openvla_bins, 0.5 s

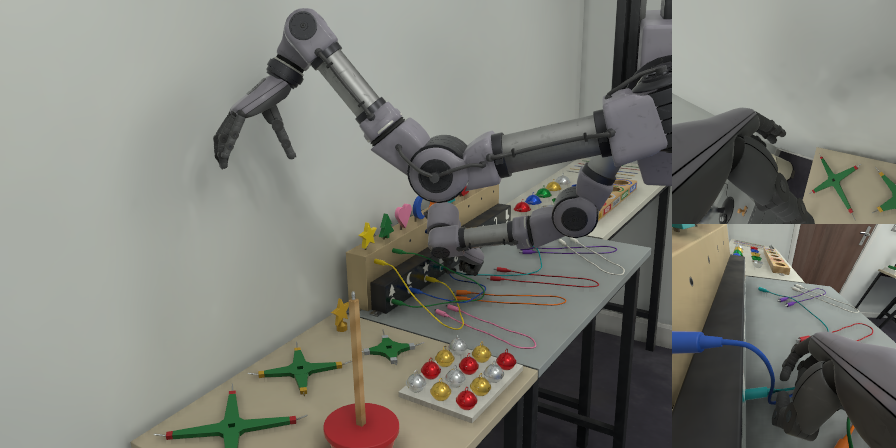R 318 128 1917, -16 78 60, 94 -7 34, 4, tips 15 32 108, 22 61 109, 5 43 71, -11 41 63, -27 38 58. L -137 -117 1269, 9 97 24, 98 -13 16, 96, tips 15 12 123, 26 -105 124, 5 -106 125, -16 -106 122, -40 -102 103. Base. Camera 806, -6 -94 -34

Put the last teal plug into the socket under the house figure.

152 68 115 133 138 128 16 128 128 128 128 127 128 128 128 129 128 128 128 128 128 128 128 128 128 128 128 128 255 128 128 128 128 128 128 128 128 128 128 128 128 128 128 128 128 128 128
